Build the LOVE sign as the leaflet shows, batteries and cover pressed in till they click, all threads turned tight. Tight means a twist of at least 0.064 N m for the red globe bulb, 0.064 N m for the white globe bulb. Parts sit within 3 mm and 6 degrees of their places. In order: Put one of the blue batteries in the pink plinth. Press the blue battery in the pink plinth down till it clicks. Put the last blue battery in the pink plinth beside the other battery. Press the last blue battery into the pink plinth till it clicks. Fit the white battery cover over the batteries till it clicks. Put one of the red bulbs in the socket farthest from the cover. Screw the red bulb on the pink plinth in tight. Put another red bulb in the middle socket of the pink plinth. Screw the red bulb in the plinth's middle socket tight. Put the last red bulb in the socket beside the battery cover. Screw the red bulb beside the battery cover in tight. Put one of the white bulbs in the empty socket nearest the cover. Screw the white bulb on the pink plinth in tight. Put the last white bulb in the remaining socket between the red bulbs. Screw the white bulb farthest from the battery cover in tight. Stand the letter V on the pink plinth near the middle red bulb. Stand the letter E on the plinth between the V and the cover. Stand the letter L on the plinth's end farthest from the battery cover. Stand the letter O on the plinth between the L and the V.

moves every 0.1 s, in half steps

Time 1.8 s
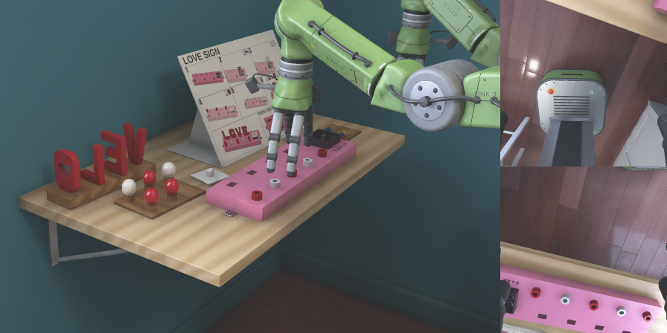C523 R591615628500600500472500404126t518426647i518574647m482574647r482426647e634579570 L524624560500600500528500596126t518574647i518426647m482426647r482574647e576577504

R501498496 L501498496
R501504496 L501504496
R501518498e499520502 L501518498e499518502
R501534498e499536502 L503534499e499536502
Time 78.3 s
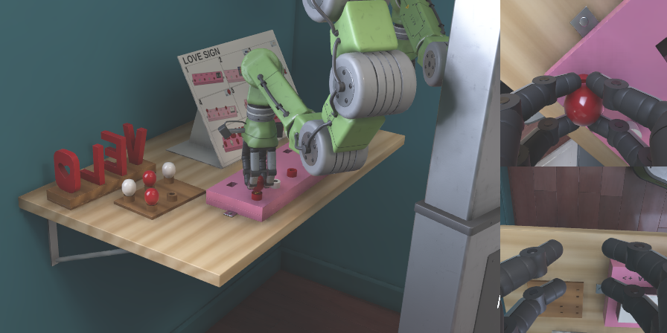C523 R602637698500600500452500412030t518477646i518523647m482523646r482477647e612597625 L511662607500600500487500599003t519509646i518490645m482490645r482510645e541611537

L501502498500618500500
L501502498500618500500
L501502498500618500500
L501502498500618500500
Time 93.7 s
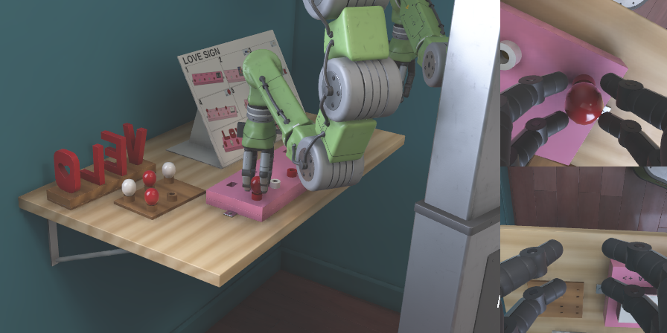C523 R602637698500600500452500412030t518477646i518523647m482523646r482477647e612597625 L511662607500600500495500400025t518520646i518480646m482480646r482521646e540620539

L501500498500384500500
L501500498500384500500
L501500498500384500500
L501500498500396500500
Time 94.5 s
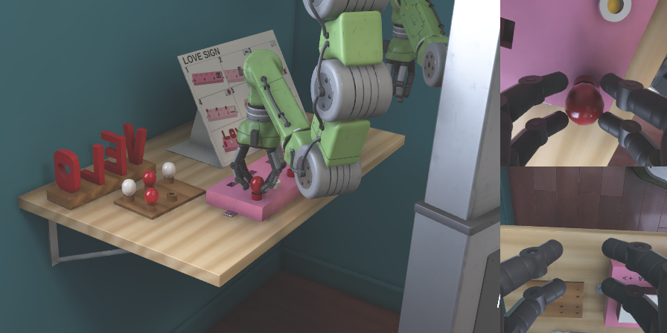C523 R602637698500600500452500412030t518477646i518523647m482523646r482477647e612597625 L511662607500600500597500475025t518520646i518480646m482480646r482521646e539624540

L501500498500466500500
hold
L501500498500498500500
hold
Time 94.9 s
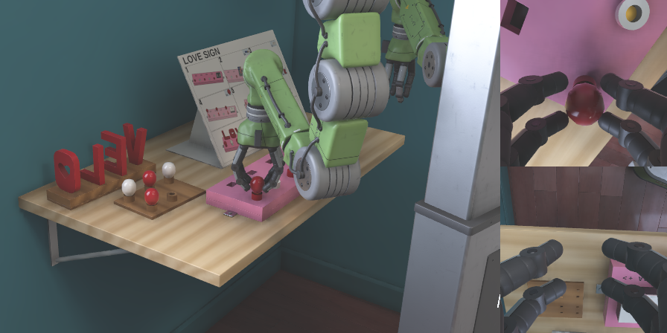C523 R602637698500600500452500412030t518477646i518523647m482523646r482477647e612597625 L511662607500600500600500491025t518520646i518480646m482480646r482521646e539625540

hold
Lr500499500
Lt500496500i500504500m500505500r500495500
hold
Lt500495500i500505500r500495500
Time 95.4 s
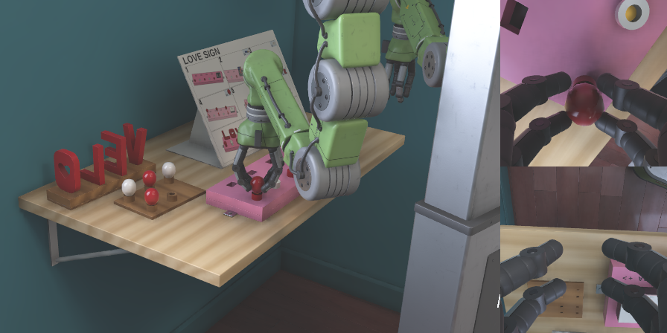C523 R602637698500600500452500412030t518477646i518523647m482523646r482477647e612597625 L511662607500600500600500490018t518517646i518483646m482483646r482517646e539625540

Lt500496500i500505500m500505500r500495500
Lt500496500i500504500m500505500r500495500
Lt500496500i500505500r500495500
Lt500501500i500505500m500505500r500499500
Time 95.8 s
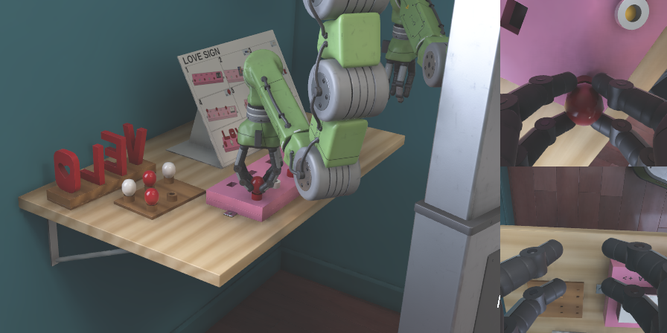C523 R602637698500600500452500412030t518477646i518523647m482523646r482477647e612597625 L511662607500600500600500490010t518513647i518487647m482487647r482513647e539625540

Lt500501500i500505500m500500499r500501500
Lt500497499i500503499m500505498r500495498
Lt500492497i500507496m500509496r500489495
Lt500491497i500508496m500510496r500487495
L501498498500502500500r500489496
L501498498500534500500m500510496
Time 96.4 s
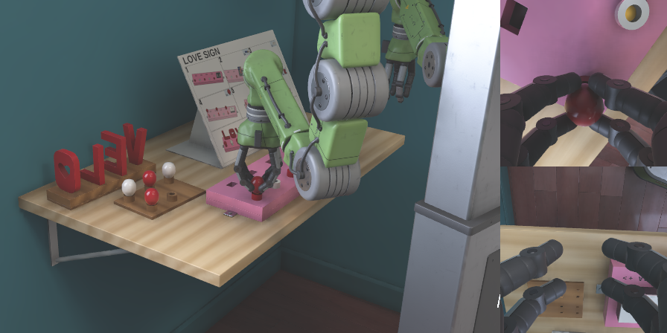C523 R602637698500600500452500412030t518477646i518523647m482523646r482477647e612597625 L511662607500600500599500490004t519510646i518490646m482488646r482512646e539625540

L501498498500580500500i500507497
L499498497500606500500
L499498497500612500500
L499498496500614500500
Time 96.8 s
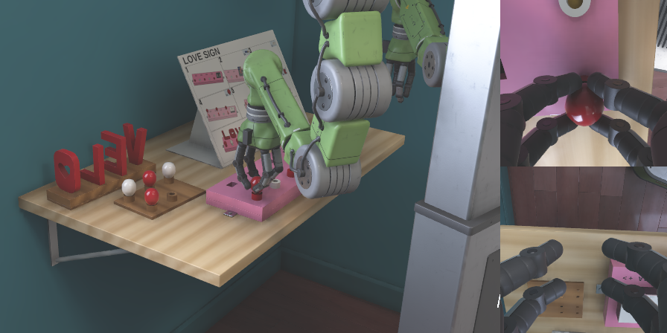C523 R602637698500600500452500412030t518477646i518523647m482523646r482477647e612597625 L511662607500600500570500428003t519510646i518491645m482489646r482512646e539624540

L499498496500614500500
L499498497500614500500
L499498497500614500500
L499498497500616500500
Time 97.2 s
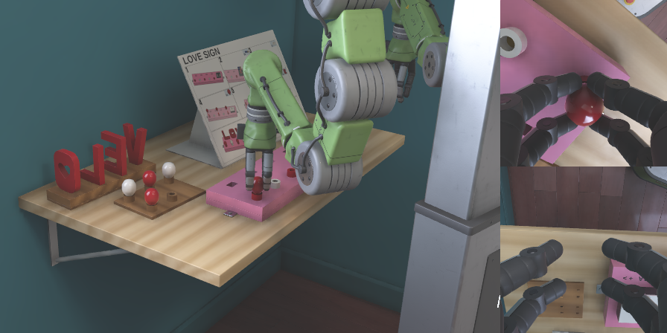C523 R602637698500600500452500412030t518477646i518523647m482523646r482477647e612597625 L511662607500600500491500400003t519510646i518491646m482489646r482512646e540622539

L499500497500614500500
L499500497500614500500
L499498497500614500500
L499498497500616500500
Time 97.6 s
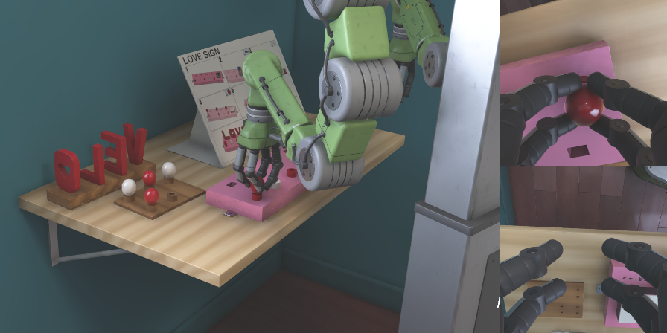C523 R602637698500600500452500412030t518477646i518523647m482523646r482477647e612597625 L511662607500600500419500442003t519510645i518491646m482489646r482511646e540619538

L499498497500614500500
L499498497500614500500
L499500497502614501500
L499500497502614501500
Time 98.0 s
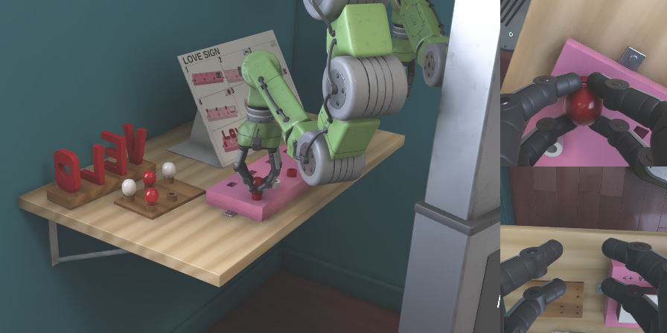C523 R602637698500600500452500412030t518477646i518523647m482523646r482477647e612597625 L511662607500600500401500513003t519509645i518490646m482488646r482511646e540616538

L499498497500614500500
L498498499500614500500
L501500498500614500500
L501498498502614501500
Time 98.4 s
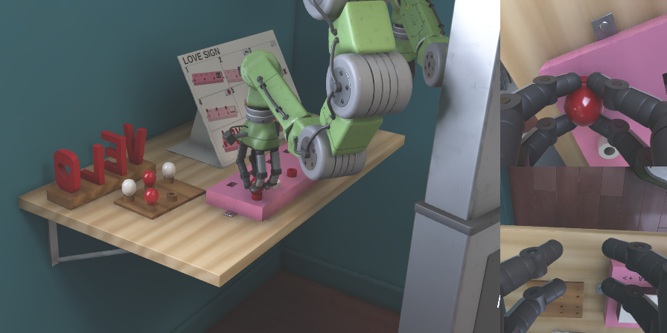C523 R602637698500600500452500412030t518477646i518523647m482523646r482477647e612597625 L511663607500600500453500588003t519509645i518490646m482488646r482511646e540613537

L501498498502616501500
L501500498500614500500
L501500498500614500500
L501498498500614500500
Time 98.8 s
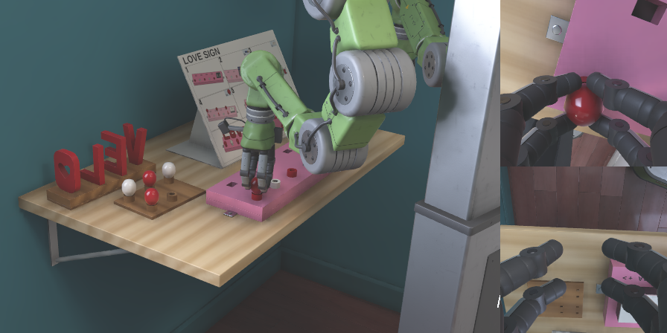C523 R602637698500600500452500412030t518477646i518523647m482523646r482477647e612597625 L511663607500600500537500593003t519509645i518490645m482488646r482511646e541610537

L501498498502614501500
L501500498502614501500
L501500498500614500500
L501498498500582500500
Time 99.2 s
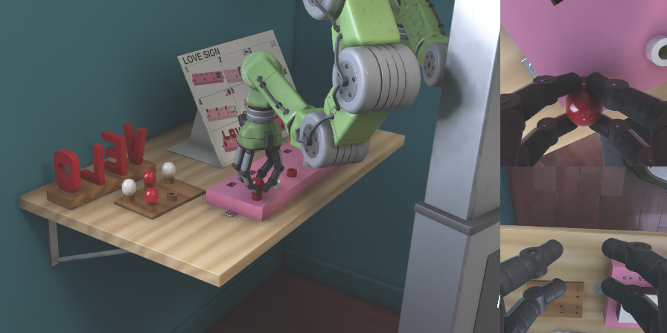C523 R602637698500600500452500412030t518477646i518523647m482523646r482477647e612597625 L511663607500600500594500534002t520509645i518490645m482490646r482511646e541607536

L501498498500534500500
hold
L501498498500502500500
hold
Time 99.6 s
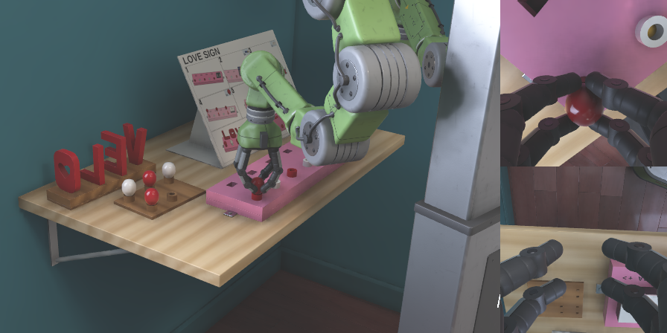C523 R602637698500600500452500412030t518477646i518523647m482523646r482477647e612597625 L511663607500600500598500519002t520508645i518490645m482490646r482511646e541607536

hold
L501498498500516500500
L501498498500530500500
L501498498500524500500
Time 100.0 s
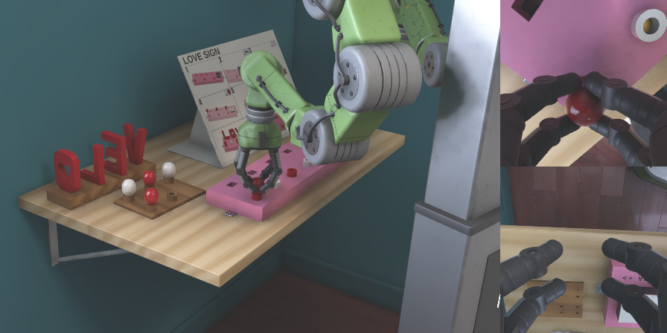C523 R602637698500600500452500412030t518477646i518523647m482523646r482477647e612597625 L511663607500600500599500511001t520508645i518490645m482491645r482511646e541606536

hold
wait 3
L503498499
hold
hold
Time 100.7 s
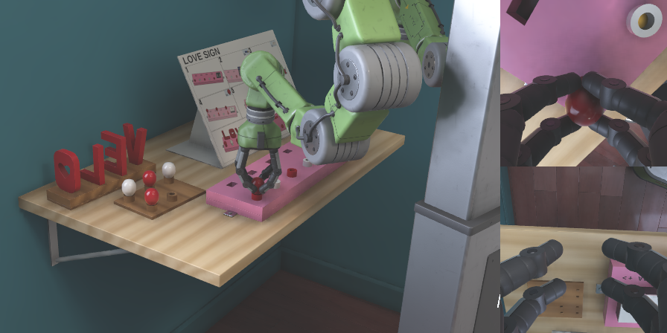C523 R602637698500600500452500412030t518477646i518523647m482523646r482477647e612597625 L511663607500600500600500504000t520506644i518490646m482492645r482511646e541606536

L503498499500518500500
L503498499500532500500
L503498499500524500500
hold
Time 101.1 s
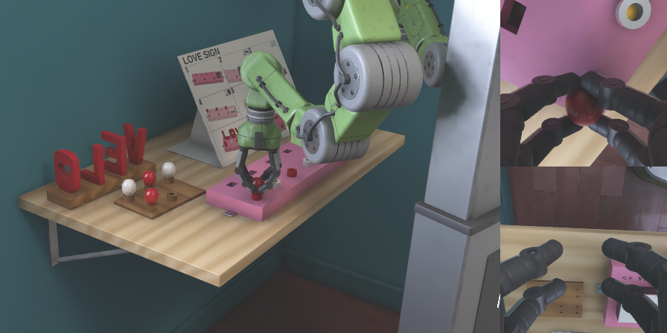C523 R602637698500600500452500412030t518477646i518523647m482523646r482477647e612597625 L511663607500600500599500490000t521505644i518489646m482494645r482511646e541606536

hold
Lt499501500m500504498
Lt499504501i500504498m500500499r500495498
Lt498510502i500497500m500493501r500503499
Lt497513503i500492501m500488502r500508501
Lt499511502i500492501m500487502r500509501
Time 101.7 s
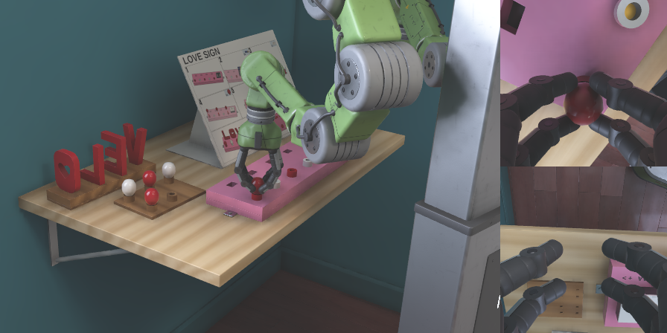C523 R602637698500600500452500412030t518477646i518523647m482523646r482477647e612597625 L511663607500600500599500489012t519514646i518486646m482489645r482513646e541605536

L500498500t499508501i500492500m500489501
Lt500503500i500497500
Lt499500500m500499500r500501500
hold
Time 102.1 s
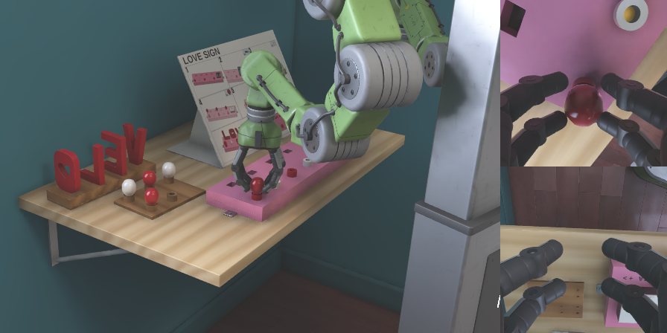C523 R602637698500600500452500412030t518477646i518523647m482523646r482477647e612597625 L511663607500600500599500489024t518520647i518480646m482479646r482520647e541605536

Lt500499500m500502500
hold
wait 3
L499500496
hold
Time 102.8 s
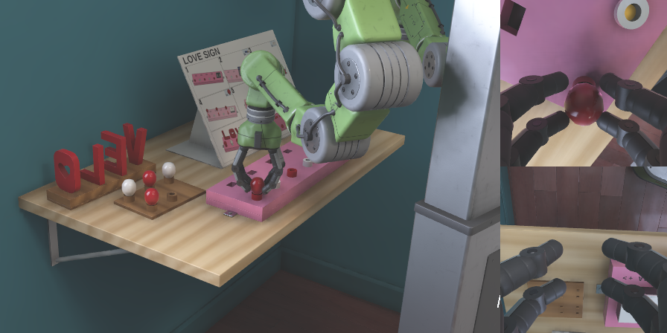C523 R602637698500600500452500412030t518477646i518523647m482523646r482477647e612597625 L511663607500600500599500489024t519520647i518480646m482480646r482520647e541605536

L501500498
hold
L501500498
L501496498500498500500t500501500i500499500m500499500r500501500
L501476498500484500500
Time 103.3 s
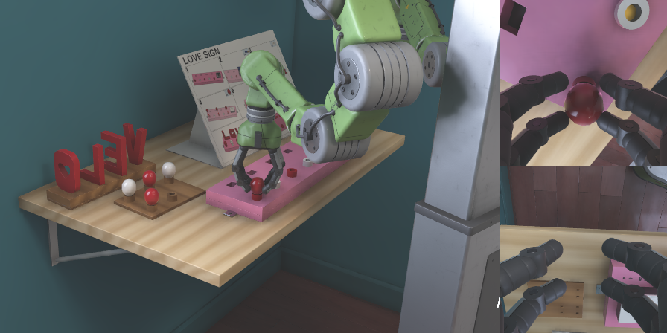C523 R602637698500600500452500412030t518477646i518523647m482523646r482477647e612597625 L511662607500600500600500491024t519520647i518480646m482480646r482520647e541605536

L501452498500470500500
L501442498500464500500m500499500r500501500
L501446498500464500500
L499466497500478500500
